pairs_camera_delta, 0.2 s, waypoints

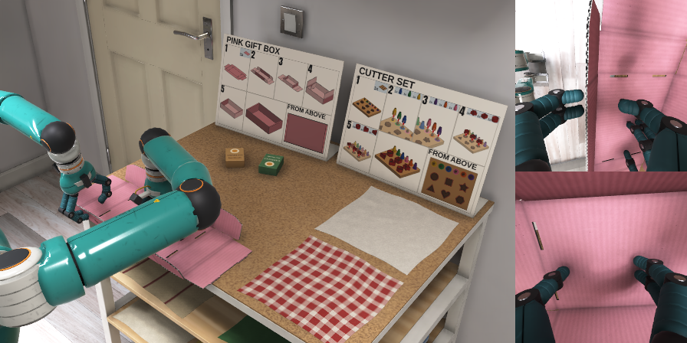R -232 134 1447, 0 84 54, -77 -35 54, 93, tips 0 -55 145, 12 53 146, -12 57 146. L -408 95 1449, 14 73 67, 62 -59 51, 43, tips 0 31 130, 12 -30 130, -12 -30 130. Base. Camera 897, 0 -85 -53

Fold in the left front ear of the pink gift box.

R: position x=+4 y=+17 z=+9 rotation rx=-0.9 ry=-0.1 rz=+0.1 grip=-15 thumb thumb_x=+0 thumb_y=+5 thumb_z=+1 index index_x=+0 index_y=-4 index_z=+1 middle middle_x=+0 middle_y=-6 middle_z=+1 | L: position x=-26 y=-1 z=+27 rotation rx=-1.9 ry=+7.3 rz=+6.8 grip=-1 thumb thumb_x=+0 thumb_y=+0 thumb_z=+0 index index_x=+0 index_y=+0 index_z=+0 middle middle_x=+0 middle_y=+2 middle_z=+0 | base forward=+0 left=+0 turn_left=+0.0
